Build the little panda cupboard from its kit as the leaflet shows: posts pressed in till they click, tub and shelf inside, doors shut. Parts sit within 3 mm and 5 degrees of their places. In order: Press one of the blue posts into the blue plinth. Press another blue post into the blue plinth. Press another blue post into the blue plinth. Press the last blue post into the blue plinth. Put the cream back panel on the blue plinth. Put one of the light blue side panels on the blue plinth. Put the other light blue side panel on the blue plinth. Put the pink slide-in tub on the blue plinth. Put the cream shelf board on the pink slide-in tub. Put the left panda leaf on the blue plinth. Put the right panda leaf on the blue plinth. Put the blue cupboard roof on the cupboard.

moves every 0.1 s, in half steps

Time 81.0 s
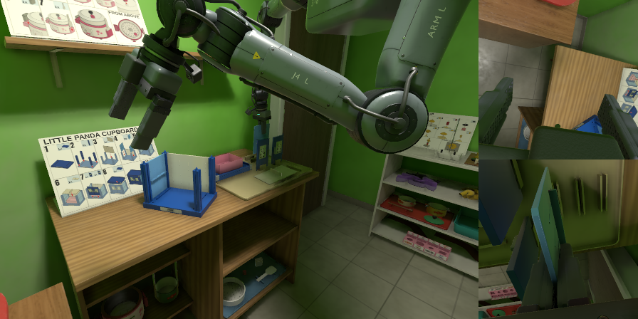C520 R533576586511598513431498572008e534438556 L449526356449586501437463568094e557517348

R467402443498486498500
R457418423498482498500
R452432411498482500500
R448444403500482500500e524468496
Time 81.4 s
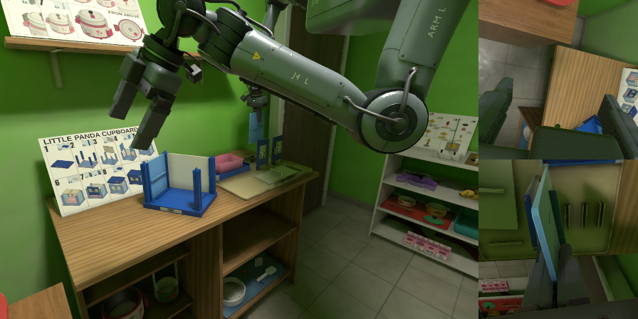C520 R525560570510599514423499563008e542420556 L449526356449586501437463568094e557517348

R444454399500482500500e514486498
R442464395498480498500
R442470395498480498500
R440474393500480500500
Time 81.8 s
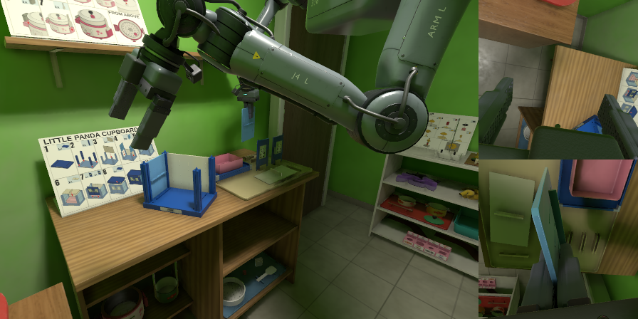C520 R511550545508599515413500549008e542419556 L449526356449586500437463568094e557517347

R440478393500480500500
R442482393500482500500
R442484391500482500500
R442488391500482498500
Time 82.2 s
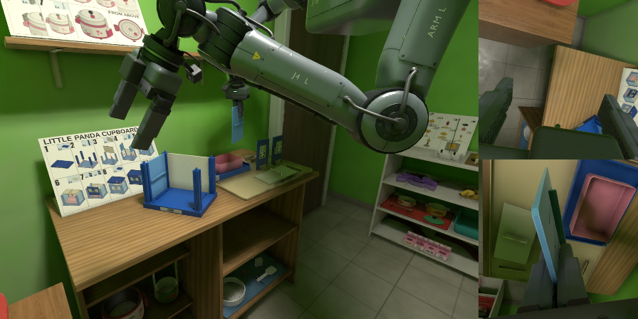C520 R498546520506599516407500536008e532431556 L449526356449586500437463568094e557517347

R442490397500486498500
R455492419500490500500
R469496445500494500500
R477498458500496500500
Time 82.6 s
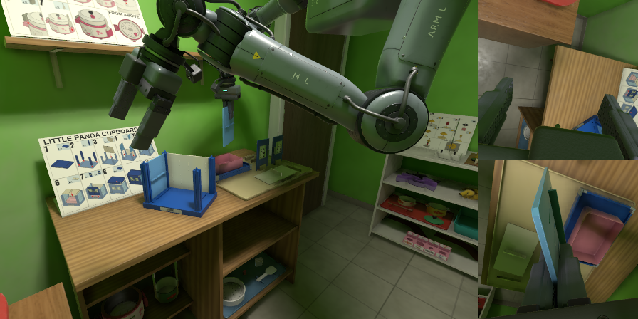C520 R489544504505599516404500530008e519447551 L449526356449586500437463568094e557517347

R477498456500496500500e460530479
R477498454500496500500e448514473
R471498445e433500465
R465498437e423494455
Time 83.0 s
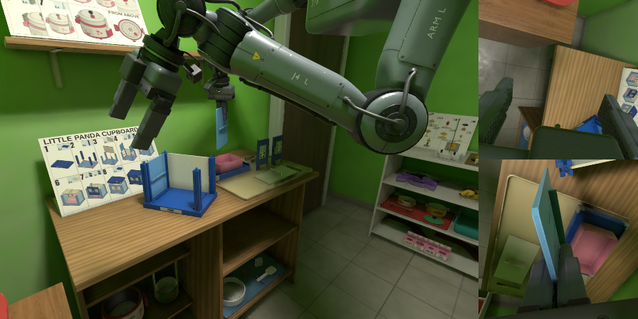C520 R483544492505599516404500527008e507450544 L449526356449586500437463568094e557518347

R463498431e423496449
R458500417e413492432
R450506401e400482408
R452516409e414480408
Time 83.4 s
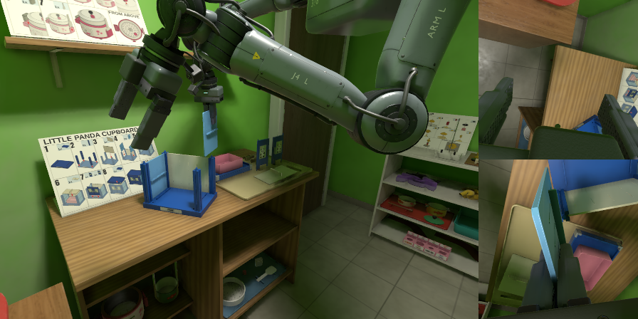C520 R472545473505599517404500527008e487448528 L449526356449586500437463568094e557518347

R463528433e439486425
R481522464e469494457
R494508488e492500488
Re500498500
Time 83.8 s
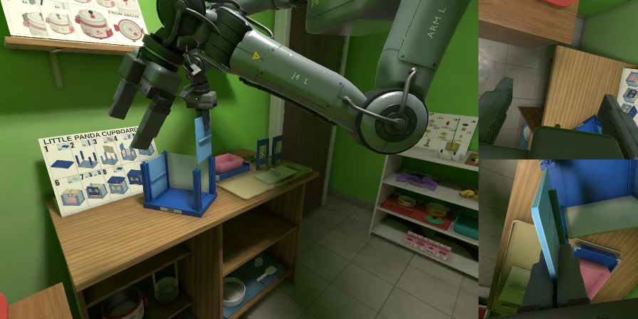C520 R469549466505599517404500528008e478446517 L449526356449586500437463568094e557518347

hold
hold
hold
R498502502
R498506502e498496498
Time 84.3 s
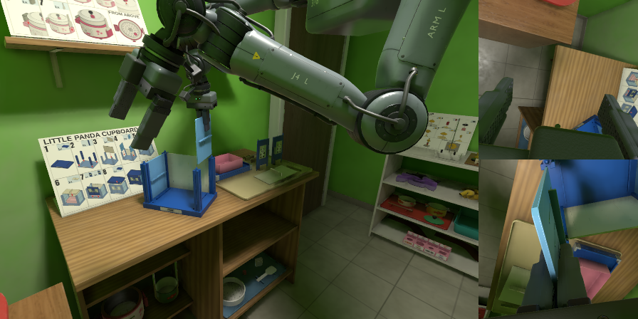C520 R469549467505599516404500528008e479446518 L449526356449586500437463568094e557518347

R498508502e496492496
R498508502e496492496
R500508502e498494500
R500510500
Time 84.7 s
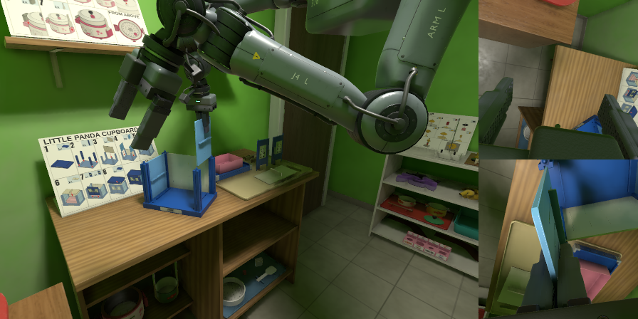C520 R468551467505599516404500527008e478445517 L449526356449586501437463568094e557518347

R500510500
R500508500
R500508500
R500510500
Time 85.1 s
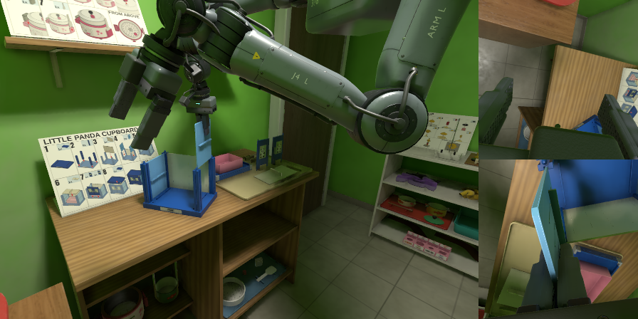C520 R468553467505599516404500528008e477446516 L449526356449586501437463568094e557518347

R500510500498498500500
R500508500
R500504500500500500500
hold
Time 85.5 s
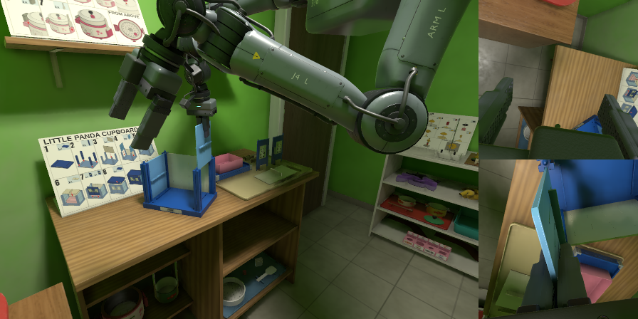C520 R468555467505599516404500527008e478447516 L449526356449586500437463568094e557518347

R500500500
hold
R500502500
R500528500
R500562500
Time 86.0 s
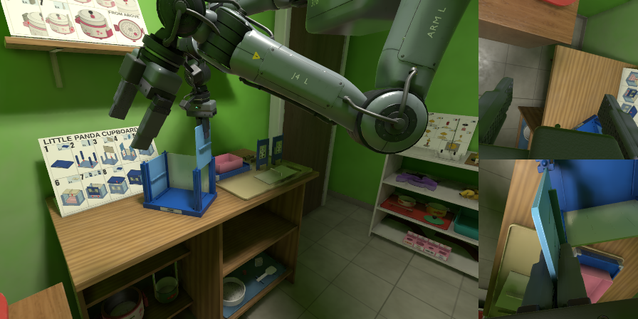C520 R468558467505599516404500527008e477448515 L449526356449586501437463568094e557518347

R500578500
R500580500
R500578500
R500578500
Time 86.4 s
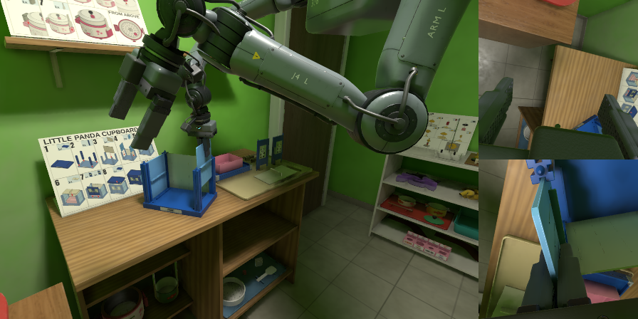C520 R468576467505599516404501527008e477459510 L449526356449586500437463568094e557518347

R500578500
R500578500e501542466
R500558500
R500532498
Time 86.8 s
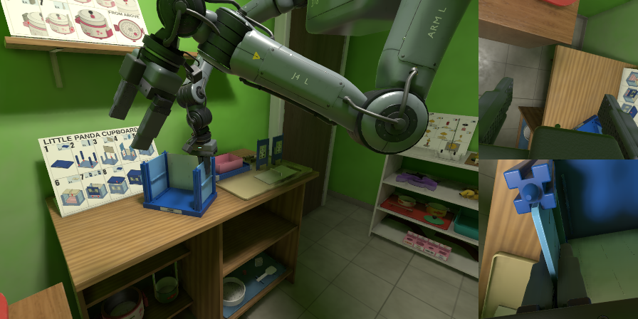C520 R468592467505599516404501527008e478467503 L449526356449586500437463568094e557518347

R500514502
hold
R500502500
hold
R500500500
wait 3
R500500500500500500518
hold
hold
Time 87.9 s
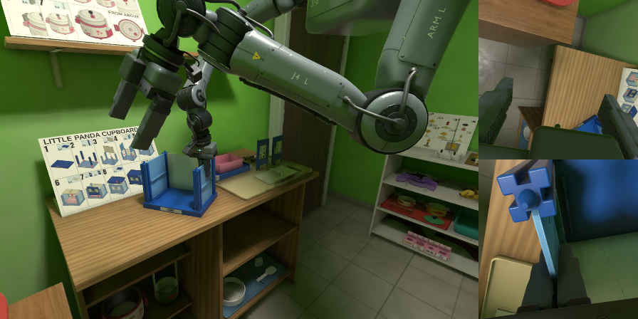C520 R468593467505599516404500527008e478468503 L449526356449586501437463568094e557518347

hold
hold
hold
hold
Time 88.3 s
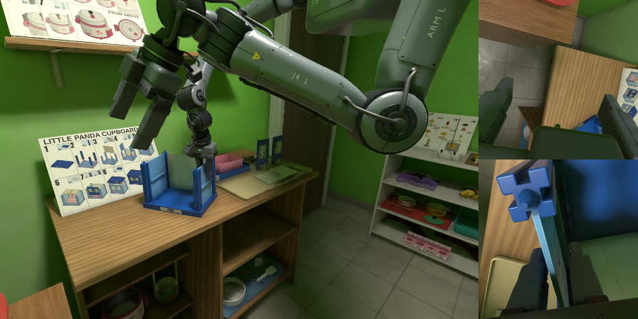C520 R468593467505599516404500527026e478468503 L449526356449586501437463568094e557518347

hold
R500462500
R500422502
R498408514
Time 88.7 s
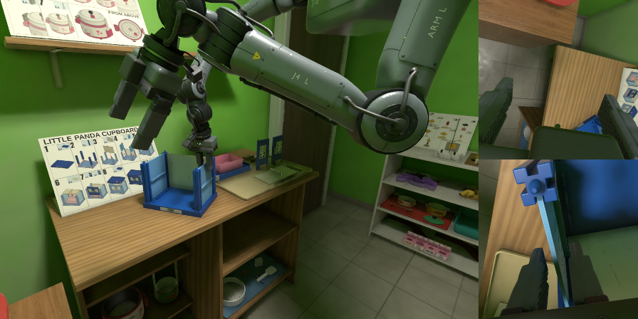C520 R468585467505599516404500527026e477463507 L449526356449586501437463568094e557518347

R503416528498504500500
R513442560492510502500
R518470594488518504500
R524492612486522504500
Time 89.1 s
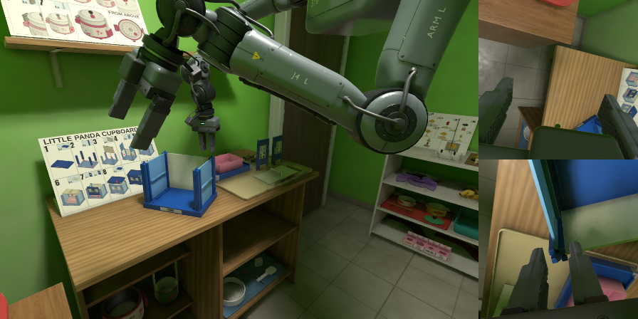C520 R471571480504599510406500534026e486453526 L449526356449586501437463568094e557518348

R522504610484522506495
R522512608482524508500
R520518608482526510500
R520522610484524512500
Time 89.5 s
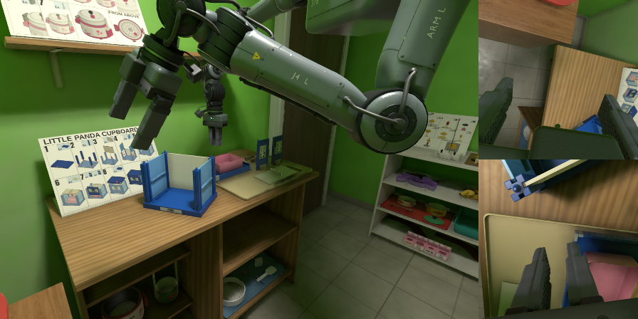C520 R476574505499600497414501551021e508448545 L449526356449586501437463568094e557518348

R518526606484524512500
R518534604484524512500
R516542602486524512500
R516558594488522512500
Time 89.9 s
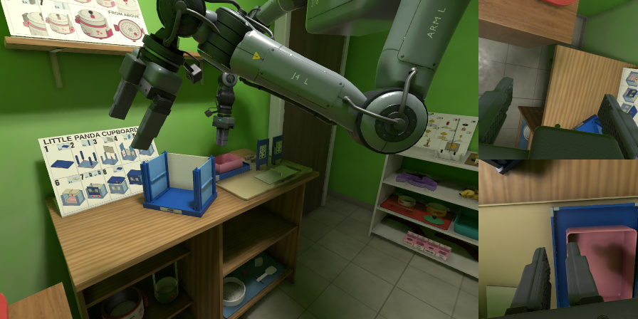C520 R480581528489598486425501566021e520446551 L449526356449586501437463568094e557518348

R513570580490520512500
R509574548494512508500
R504570520
R500544502
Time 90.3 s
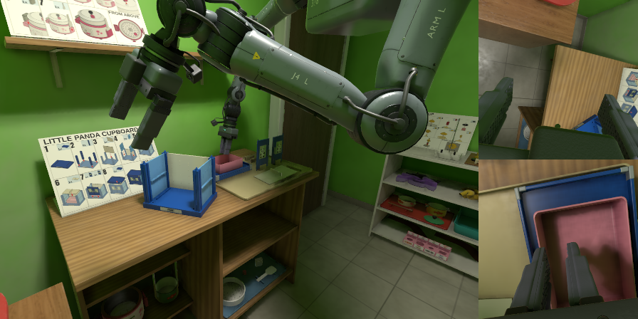C520 R482597540482597482431500573021e516457547 L449526356449586500437463568094e557518347

R500514498
hold
hold
hold
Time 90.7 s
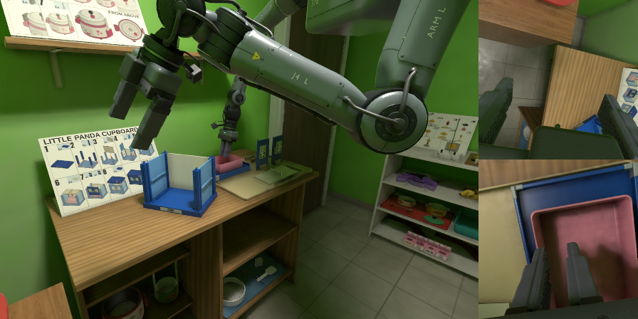C520 R482599540482597483431500573021e515458547 L449526356449586500437463568094e557518347

hold
R524506502500502500500
R548512503500502498500
R550522503
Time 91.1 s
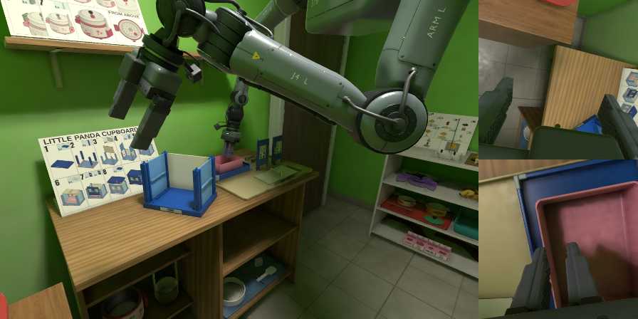C520 R487600541482597483432500573021e516458547 L449526356449586501437463568094e557518347

R534530503
R518538500
R506544500
R500546498
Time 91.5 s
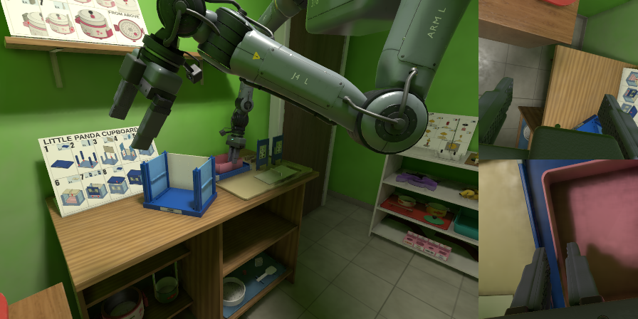C520 R492608541482597483432501573021e515466544 L449526356449586501437463568094e557518347

R500542498
R500524500
R500508500
R500500502
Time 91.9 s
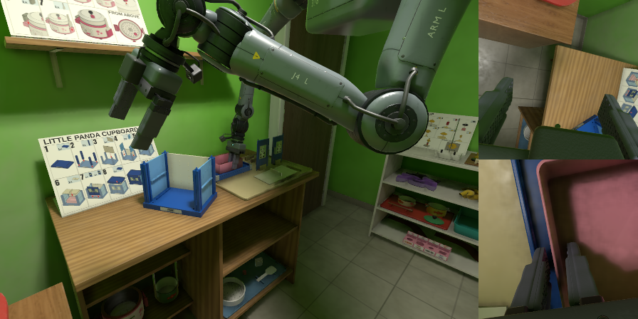C520 R492614541482597483432501573021e515472540 L449526356449586500437463568094e557518347

R500500500500500500479
hold
hold
hold
hold
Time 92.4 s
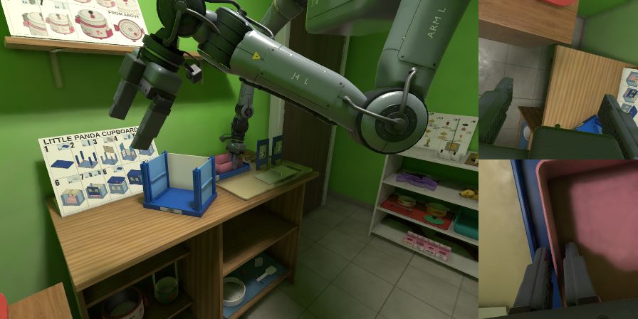C520 R492614541482597483432501573010e515472540 L449526356449586501437463568094e557518347

hold
hold
hold
R500466502
R496430498500502500500
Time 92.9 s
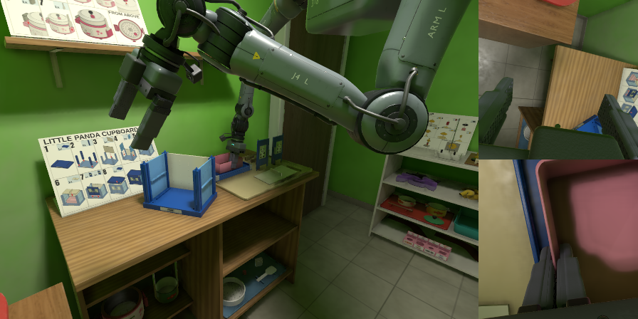C520 R492612540482597483432501573007e515469542 L449526356449586500437463568094e557518347

R484408486500512500500
R475402460500520500500
R461408439500526500500
R451422427498530500500
